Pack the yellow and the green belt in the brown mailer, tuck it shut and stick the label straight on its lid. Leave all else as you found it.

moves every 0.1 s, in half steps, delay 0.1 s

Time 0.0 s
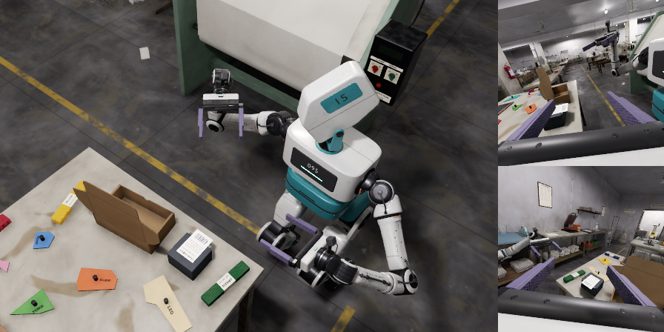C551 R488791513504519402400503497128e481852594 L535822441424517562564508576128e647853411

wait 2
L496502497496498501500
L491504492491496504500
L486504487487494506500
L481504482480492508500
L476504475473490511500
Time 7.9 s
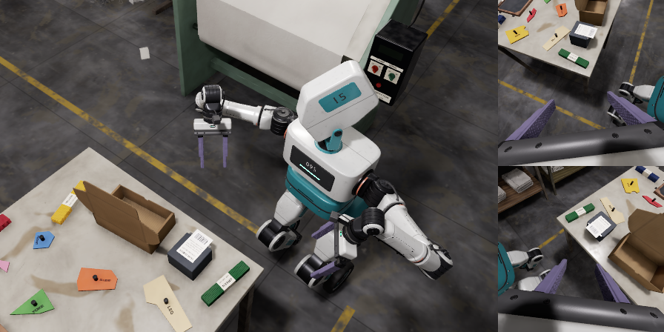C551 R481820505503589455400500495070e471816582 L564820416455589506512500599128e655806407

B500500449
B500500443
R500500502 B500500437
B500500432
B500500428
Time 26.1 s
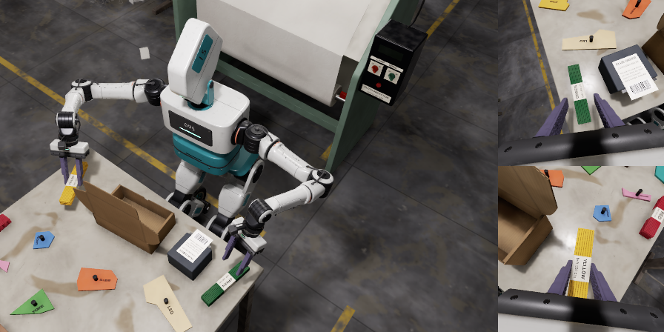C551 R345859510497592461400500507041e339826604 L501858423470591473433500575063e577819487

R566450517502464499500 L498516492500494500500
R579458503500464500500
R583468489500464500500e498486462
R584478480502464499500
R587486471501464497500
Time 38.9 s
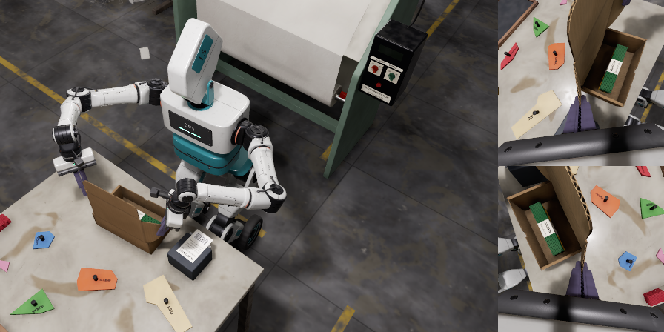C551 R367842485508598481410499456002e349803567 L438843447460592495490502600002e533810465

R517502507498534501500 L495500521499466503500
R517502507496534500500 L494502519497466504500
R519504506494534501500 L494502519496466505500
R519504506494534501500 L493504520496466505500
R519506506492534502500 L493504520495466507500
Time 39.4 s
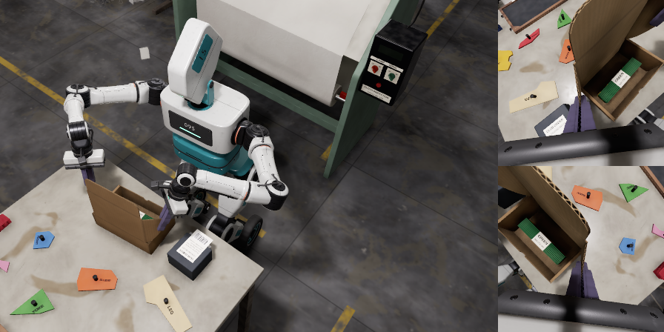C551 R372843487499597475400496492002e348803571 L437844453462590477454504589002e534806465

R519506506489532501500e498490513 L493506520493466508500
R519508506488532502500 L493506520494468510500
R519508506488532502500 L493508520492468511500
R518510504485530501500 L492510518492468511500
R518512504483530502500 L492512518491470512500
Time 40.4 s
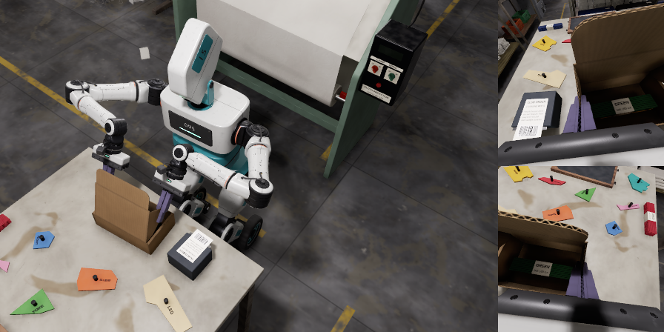C551 R381847489475585454412500547002e347802574 L433849462467573440413500549002e521804465

R510520506474512507528 L498520513480488518500e466508500
R508518507480506506500 L499518510484494513500e473506501
R505512504488504504500 L499512507490498507500e483498502
R504508503495502503500 L500506504495500503500
L501504502
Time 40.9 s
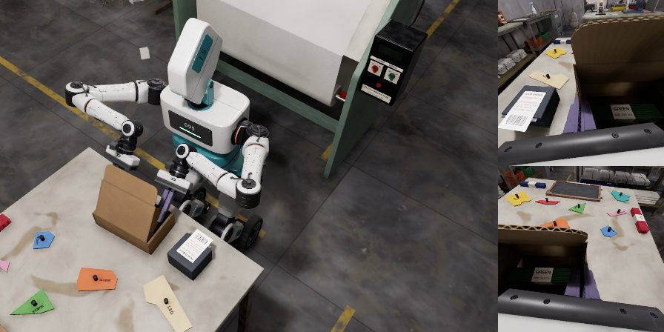C551 R384852491465572440417506556027e346805574 L433853465464556425408494540002e512805465

hold
hold
hold
hold
R504502512506494499500
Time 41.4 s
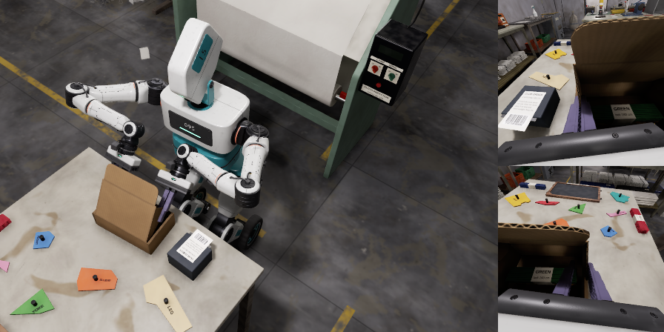C551 R384852491465572440417506556030e346805574 L433853465464555425409494540002e512805465

R510504527512486498500
R512504539519480497500
R505502547525478496500
R483494552527478495500
R458484552522476495525
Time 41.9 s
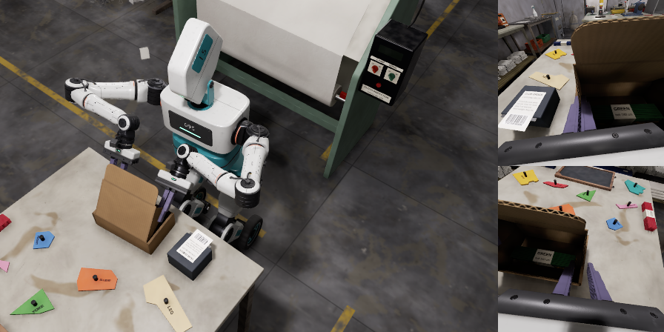C551 R385853500475582448410500543030e344804581 L433853465464555425409494540002e512805465

R445472541515474499500
R444462528510472506500
R449456516504470512500
R453454509501466515500
R455452506500466516500
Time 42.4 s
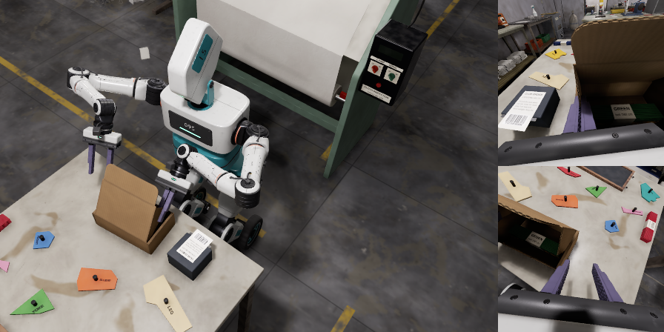C551 R371843509485586452402493517055e340806600 L433853465464556425409494540002e512805465

R457450500500466516500e501496531
R460448497499466514500e502494521
R466446491499466514500e502492508
R473444483500466516500
R484444475498466517500
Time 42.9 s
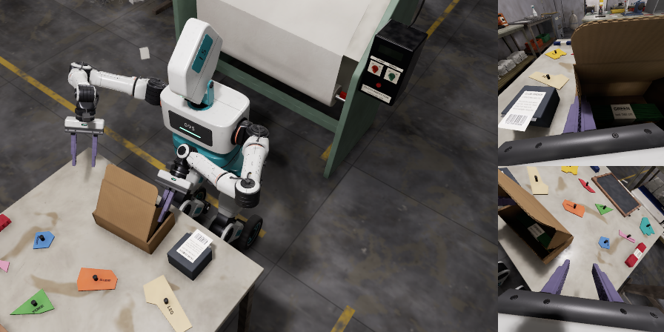C551 R360827507490584446404477482055e341804606 L433853465464556425409494540002e512805465

R498448467497466515500
R511452462499466514500
R526460459500466516500
R536468458498466517500
R545476457497466515500
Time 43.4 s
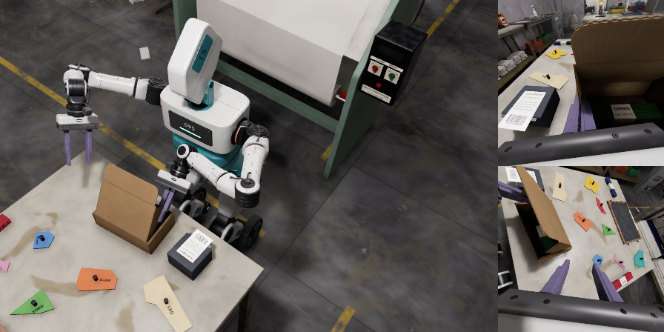C551 R363816498496583444418465455055e342800597 L433853465464556425409495540002e512805465

R553482460496466514500
R557488462499466514500e512482464
R559492466499466514500
R561494470499466514500
R563496473498468513500
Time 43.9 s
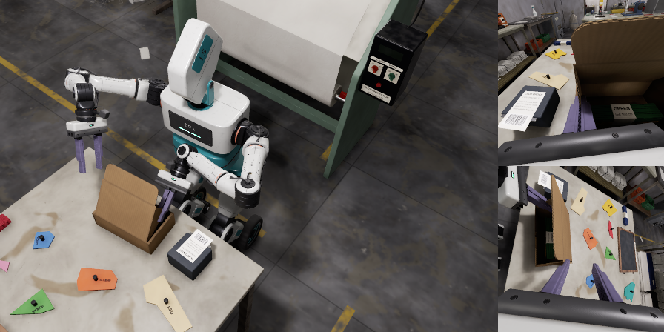C551 R378812488503582442442455432055e345795585 L433853465464556425409495540002e512805465

R567498473497474511500
R572502473498482508500
R574508474
R574512478500498500500
R566518492
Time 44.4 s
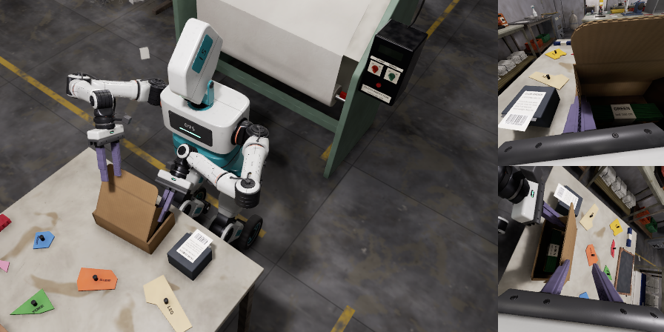C551 R398813480507581442458450424055e350792574 L433853465464556425409495540002e512805465

R555526505
R539534513
R526544515e492508507
R514552513
R507554508 L498498501503500496528
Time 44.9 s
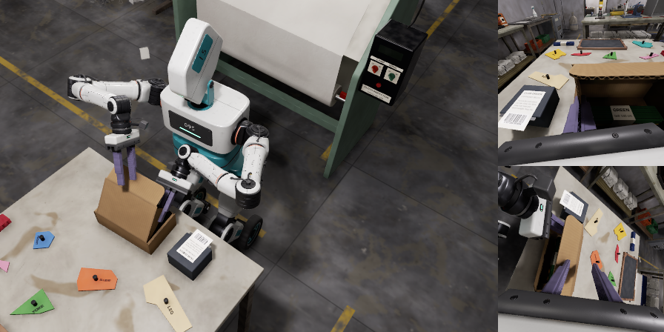C551 R408820482507581442459449425054e353791570 L433854465463555425409493540002e513805465

R502544504
R501532502
R501520502
R499510498
hold
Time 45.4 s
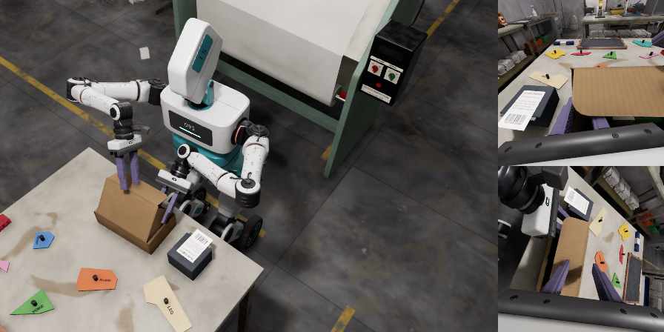C551 R408827483507581442458450424055e350795571 L433853465463556426409494540031e512805465

hold
R498506496500500500500
hold
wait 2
L509504509503506496500
L519506519504514491500
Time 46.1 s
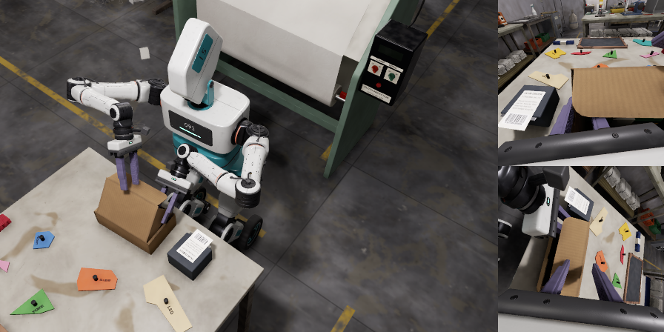C551 R408827483508581443459450424056e351795571 L433854466463557427409495542031e513805465

L530506527509522486500
L540506528512526484500
L555498509517524484500
L561490483522520486500e634502521
L543486454527516490500e624508528
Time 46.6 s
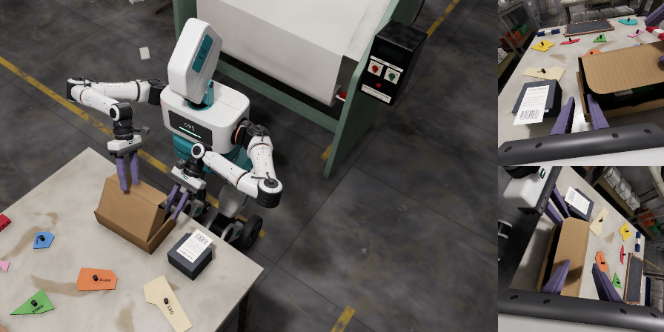C551 R408827483508581443459450424055e351795571 L444854470457569441419500558030e530804465

L516486432529510496500e586514524
L488490418533506498500
L467494413534504500500
L448500417532504501500
L436506428532504501500
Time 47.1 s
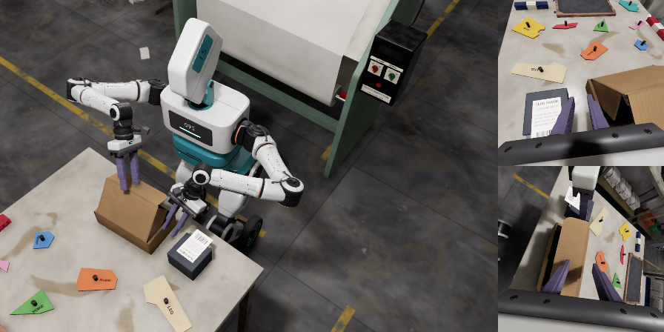C551 R409827483508582443459450424055e351795571 L443851450456584468423483562030e548807469

L423514446532504501500
L411522466532504501500
L404528495532502501500
L402532521532502501500
L409536542530504502500
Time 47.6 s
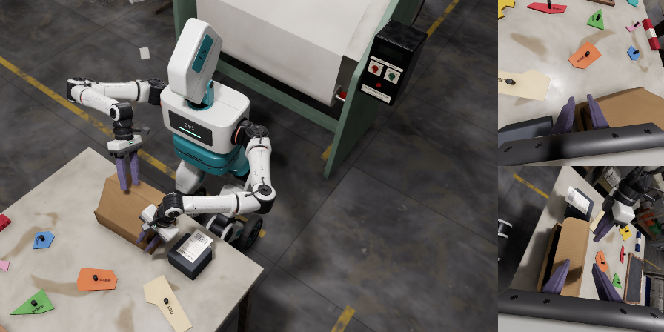C551 R409828483508582443459450424056e351795571 L420855441454589498426463556030e524810464

L419538553526504502500
L439538551518502499500
R499506498 L457538543509500500500e463510504
R503514501 L477528528
R506526503500504500500 L490516515
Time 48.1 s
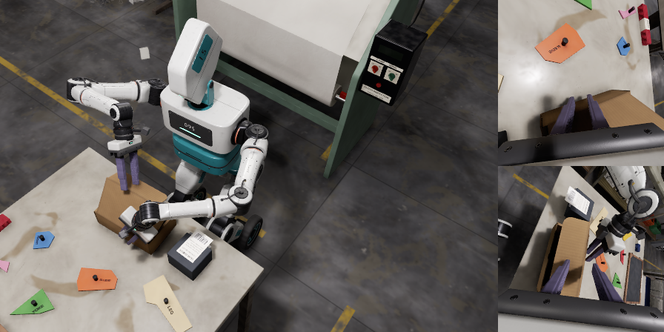C551 R409828483508581443459450424055e351795571 L403865453454588515427454550030e506816464

R510540506500506500500
R510552506497506499500 L500506504
R505558502499504498500
R503560496
R503562496503500496500
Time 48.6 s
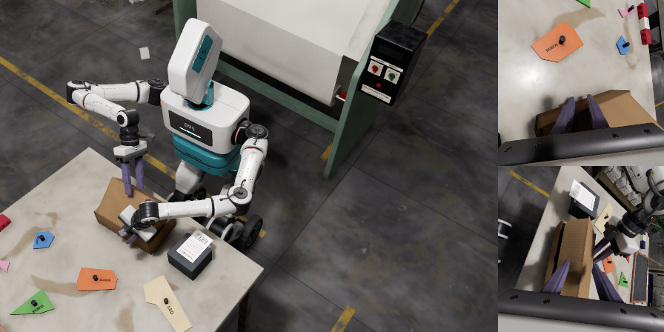C551 R411839486505582443456450425056e350798570 L402866454454588514427453550031e505816464

R501562502508500493500 L499504503502500499500
R498552505515502490500e497520495
R500548509523502488507e500514491
R501540511526502486500e504512486
R503528514530500484500
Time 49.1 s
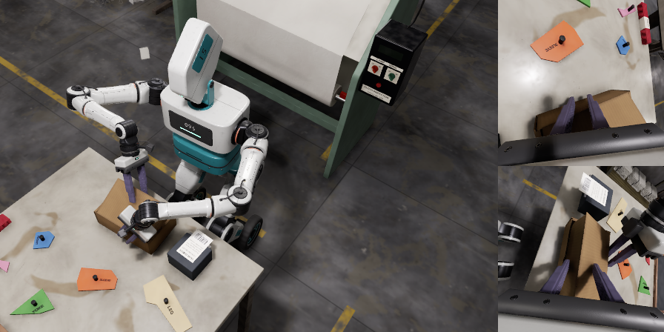C551 R412851487512587453452464420058e349804569 L402866454454588515427453550030e505816464

R506518515532500483500
R506516515530500484500
R506516515529500482500
R505516513529500482500 L502500499
R503518510528500485500
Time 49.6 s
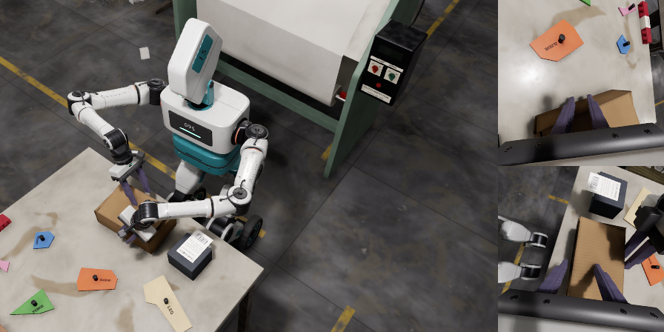C551 R414854490526593476449492414065e350806564 L402866454454588515427453550030e505816464

R502520508526500486500
R502520508521500489500
R504522512517500493500
R503518510
hold
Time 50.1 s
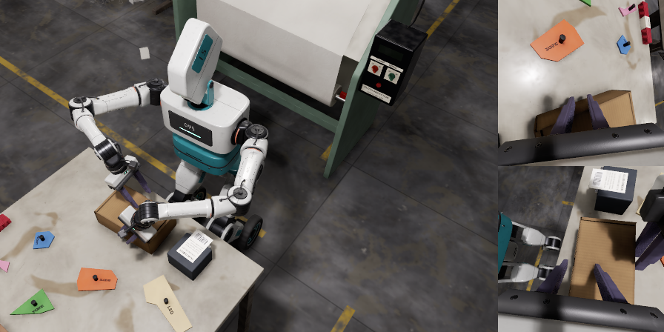C551 R414857490534593490449510415065e352809560 L402866454454588515427453550030e505816464

hold
R501498506 L506478490
R499486507505500497460 L514454476501500502514
R491474500501500497460 L528432467505498504500
R481466494497500499460 L541422462508496507500
R468468488494500501460 L556422465513494511500
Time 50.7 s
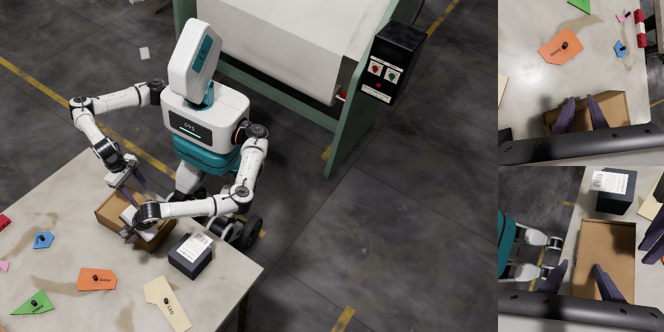C551 R414854491535593491449511415061e353808560 L406857449453587516427451549030e507813464

R458474482489500501461 L571430467517494516500
R450478479488500502500 L582440472519494519500
R448478480488500502500 L588450478519492519500
R450478479488500502500 L595462483520492516500
R449480477486500503500 L599474485520492516500
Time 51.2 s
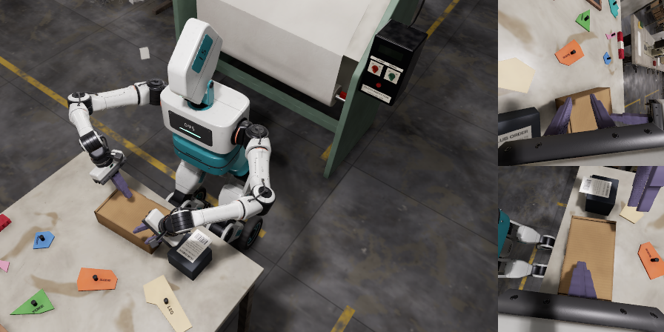C551 R402847486534592483449503414000e350807564 L426839441439575525433434535044e526813463

R450480479486502503500 L602488491521494518500
R454480482488502502500 L603498497519494519500
R463484486492500502500 L601510502519492519500
R476490490494500501500 L600520508521492518500
R490494494 L599530510520494516500
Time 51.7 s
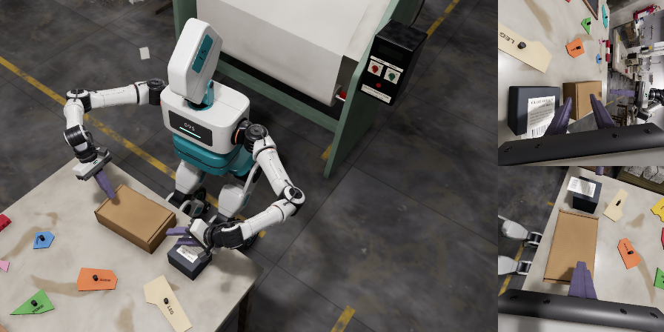C551 R390841481532590472449492414000e348807568 L454836439425558532444419517044e553821470

L596538514520494516500
R500500500 L591546517521494518500
L584552521519494519500
L575558525518494517500
L563562528519494515500
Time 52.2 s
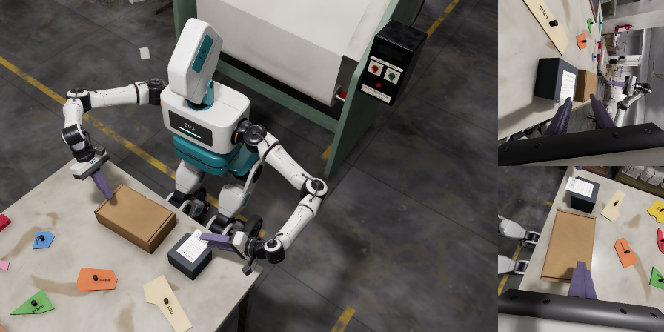C551 R388841481532590471449490415000e348807568 L479847443414537535459409497044e575827485

L544552522516494512500
L525536516509496509500
L509520509505500504500
hold
hold
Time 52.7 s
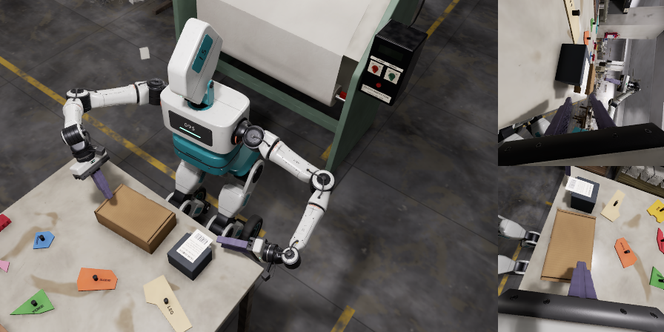C551 R388841481532590471449490415000e348807568 L490859449409523534470406484044e581826492

hold
L489500506
L477500508
L465500512
L459500513
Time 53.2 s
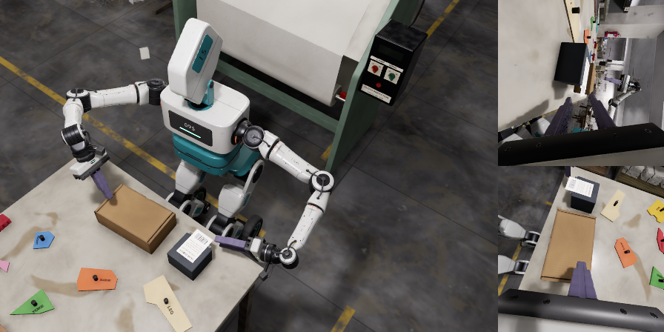C551 R388841481532590471449490415000e348807568 L487859450409524535469406484044e581827492

L462500514
L469500510500500500460
L479500507500500500460
L488500504500500500460
hold
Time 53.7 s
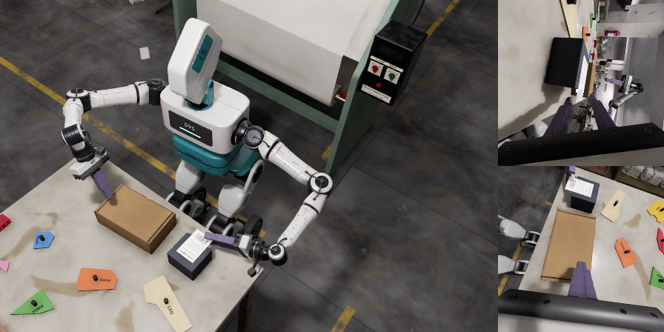C551 R388841481532590471449490415000e348807568 L478859453409524535469406484042e580828490

L500500500500500500469
hold
hold
hold
hold
L500496500
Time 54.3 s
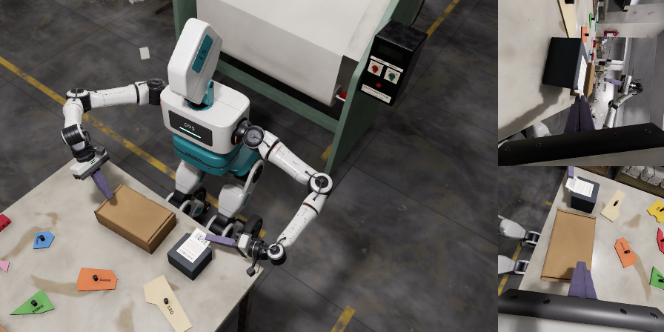C551 R388841481532590471449490415000e348807568 L478858452409523535470406485000e580828490

L500484500
L496468497
L494456494
L487446493500500500500
L479442495500498500500
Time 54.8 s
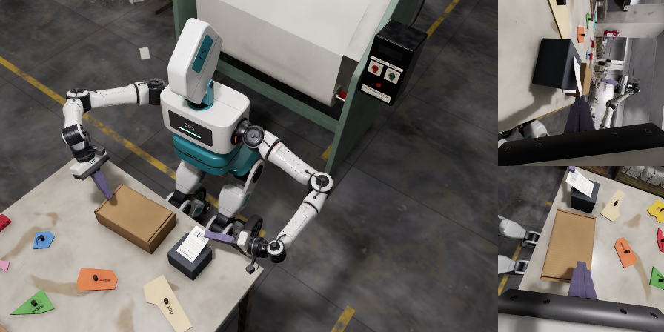C551 R388841481532590471449490415000e348807568 L477851452409524535469406484000e579827490

L459448508
L437458522501496502500
L422470533501494502500e492494489
L415476541500494500500
L412480543500494500500
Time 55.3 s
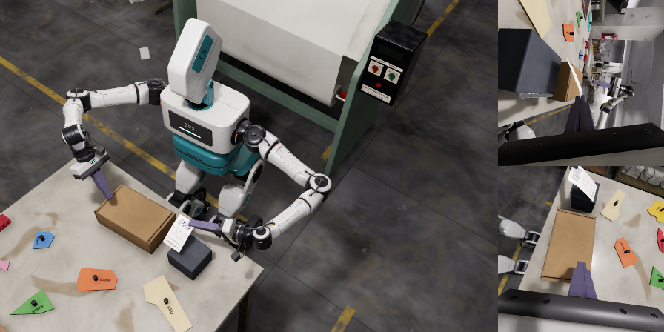C551 R388841481532590471449490415000e348807568 L461839457408524532470406483000e577826488

L412486543500494500500
L413490545500494500500
L411494546500494500500
L411500546498494501500
L413504545499494503500
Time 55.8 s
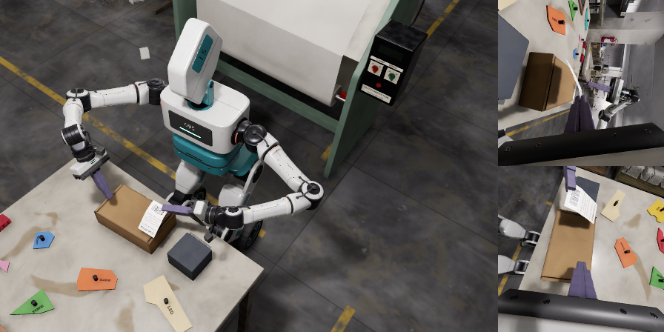C551 R388841481532590471449490415000e348807568 L436836469407524527470406482000e569828480

L415510546501494502500
L421514543500494500500
L438512533e451480472
L460510522500496500500e470478482
L482508509e485490492
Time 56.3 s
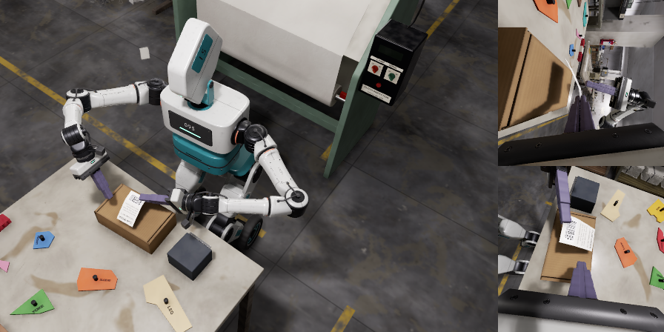C551 R388841481532590471449490415000e348807568 L416838480406523524472406481000e555827471

L496504502
hold
hold
hold
R512506493 L501514502
R527514488e507498487 L503528505
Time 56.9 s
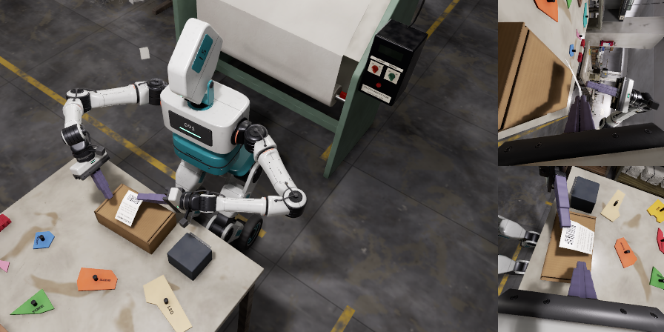C551 R388841480532590471449490415000e348807568 L415839481405523522472406481000e554826470

R542520482e512494480 L507536510
R549522478e514502475 L509540513500498500500
R553524476e517506468 L509540513
R551528477 L509536513
R542532482 L507530510
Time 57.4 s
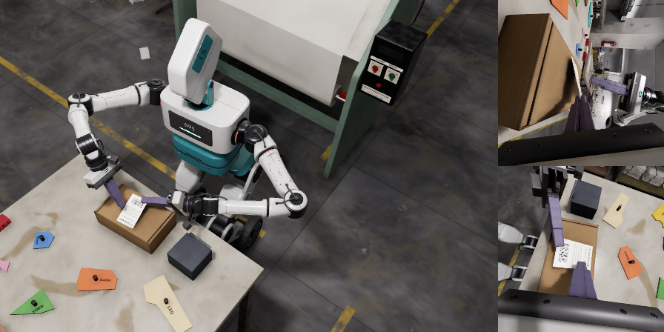C551 R402848474532590471449491415000e352807560 L417850484405523522472406480000e556830472

R531534486 L505526509
R515536494 L502518508
R506536499 L502512504
R500530500
R500522500
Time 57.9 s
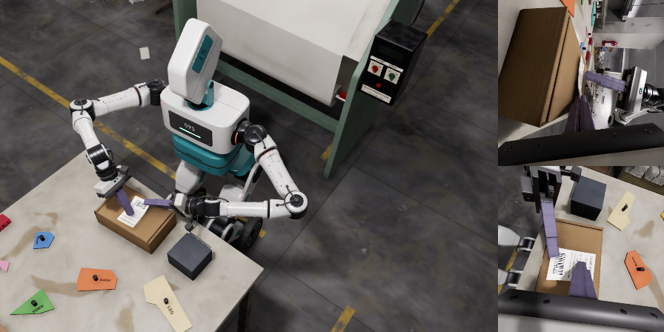C551 R407856472532590471449490415000e353811558 L418855486405523522472406480000e557833473

R499516503
R499514503 L498498501500500500513
hold
hold
R498514501
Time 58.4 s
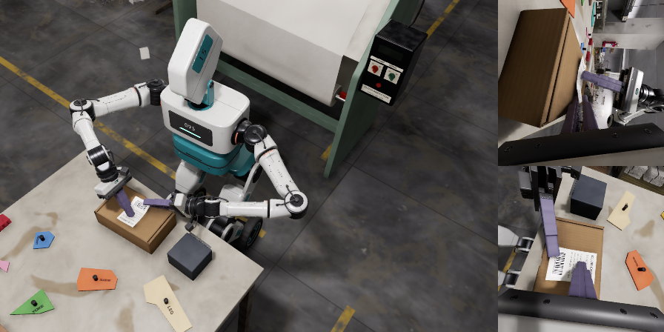C551 R407858472532590470449490415000e352812559 L418855485405523521473406480013e557832472

L501502502
hold
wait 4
L499502498
hold
hold
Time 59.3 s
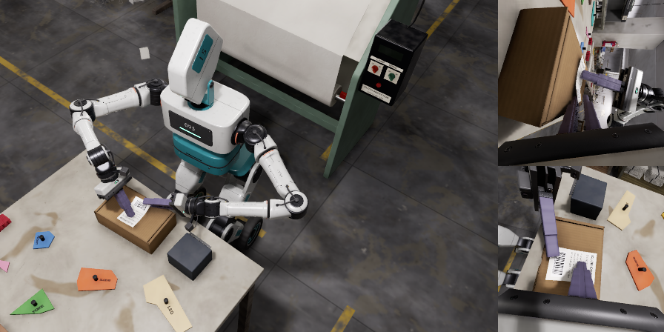C551 R407858472532590470449490415000e352812559 L418855486405523522472406480013e557833472

L513500495
L529500491
L545498487499500498500
L550494487496502497500
L542486489493504495500
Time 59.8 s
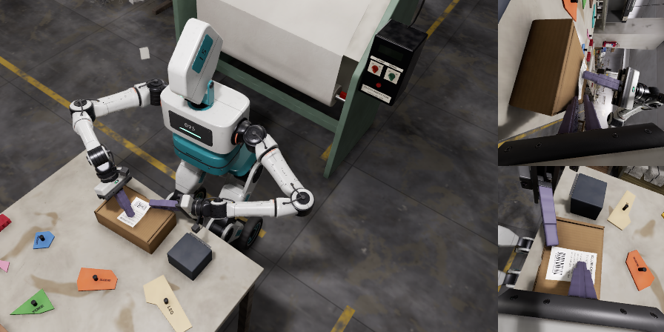C551 R407858472532590470449490415000e352812559 L425854484405524521472406481013e562833476

L527480495488506491500
L506476499481510485500
L485480501476512481500
L458490502475512479500
L440500503476512481500
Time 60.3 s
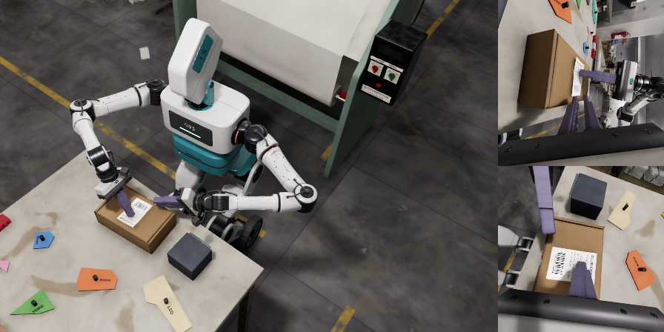C551 R407858472532590470449490415000e353812559 L428849483411540524459409499013e564827476

L434514495481508485500
L440524485485506490500
L456524481
L473522483
L485522490
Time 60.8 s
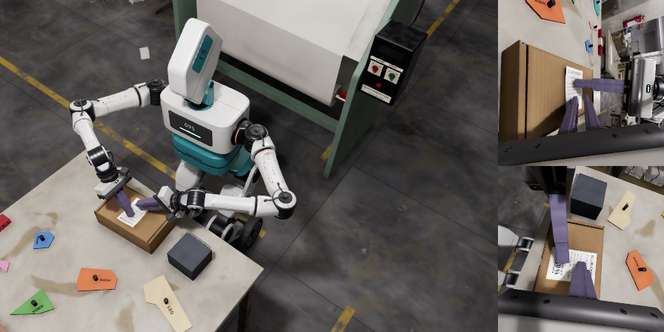C551 R407858472532590470449490415000e353812559 L412854480418552523450414514013e543823466

R499510498 L496522497
R497506481 L509516513
R493506463 L522512529
R493506449 L532510542
R496504450 L532506542
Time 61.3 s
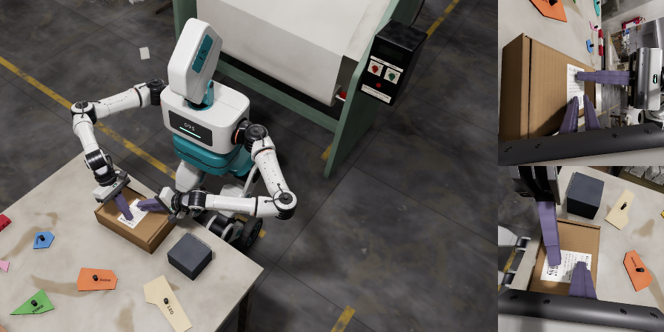C551 R405858467532590471449491415000e356812554 L415856484416550522452414514012e547824467

R496494471 L513496529
R496484500 L488484511
R490482540 L453480493
R486492567 L434492483
R490512558 L446510484
